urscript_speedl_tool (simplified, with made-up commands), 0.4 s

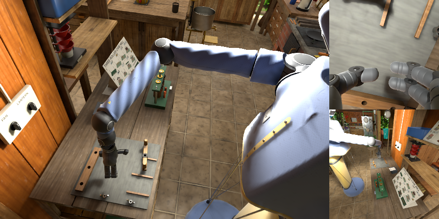R -192 1021 524, 1 100 -5, 8 -5 -100, 18, tips 0 -21 158, 15 19 160, -15 19 160. Base. Camera 1116, 5 73 69, 100 -7 0

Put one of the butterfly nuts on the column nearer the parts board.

speedl(in_tool([-0.072, 0.176, 0.052, 0.00, -0.01, 0.19]), a=5)
rq_move(225)
set_thumb([0.000, 0.000, 0.000])
set_index([0.000, 0.000, 0.000])
set_middle([0.000, 0.000, 0.000])
set_base([0.000, 0.000, 0.000])
